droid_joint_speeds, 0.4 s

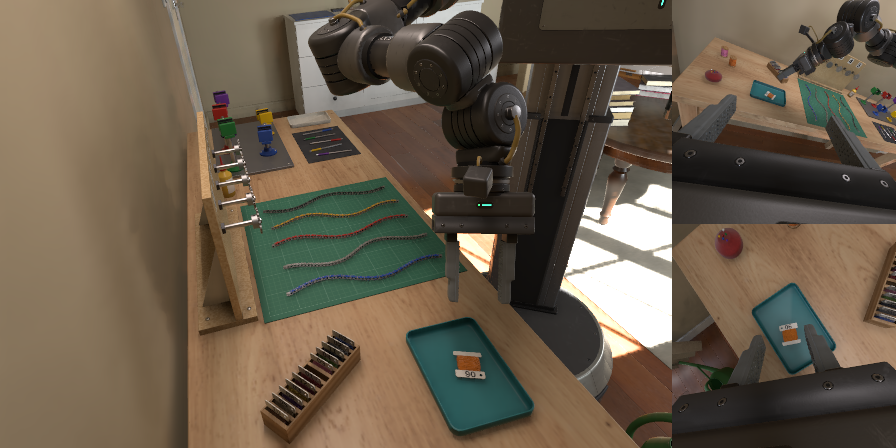R joints 71 25 -70 86 -75 -38 -55, 661 -153 129, 48 11 -87, 22 -98 0, 49. L joints 27 46 -16 120 -54 3 -103, 518 177 261, 42 -87 -27, -86 -47 20, 110. Torso joints 767. Camera 1072 -166 498, -77 -31 -56, -33 94 -7

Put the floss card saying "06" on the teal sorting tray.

done
